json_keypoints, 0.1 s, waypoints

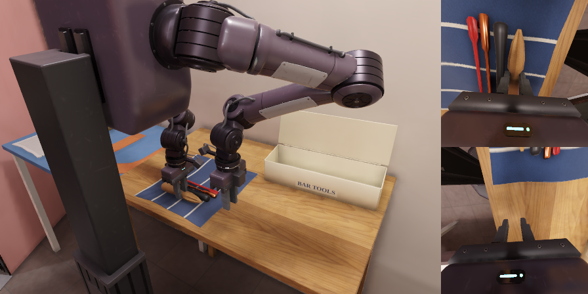R 194 -165 96, 0 0 -100, 100 4 0, 26. L 213 61 21, 0 0 -100, -100 -5 -1, 20. Base. Camera -359 -604 659, 68 56 -48, 62 -78 -5
{"right": {"points": [193.3, -165.0, 216.3, 171.0, -166.0, 96.2, 216.7, -164.1, 96.4]}, "left": {"points": [212.6, 61.1, 141.3, 193.1, 60.5, 21.2, 233.2, 62.4, 21.4]}, "base": [0.0, 0.0, 0.000]}

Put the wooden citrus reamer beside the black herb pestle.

{"right": {"points": [192.9, -165.1, 216.3, 170.7, -166.3, 96.2, 216.3, -164.3, 96.4]}, "left": {"points": [211.9, 61.7, 141.0, 187.2, 60.7, 21.0, 237.3, 62.9, 21.1]}, "base": [0.2, 0.2, 0.001]}
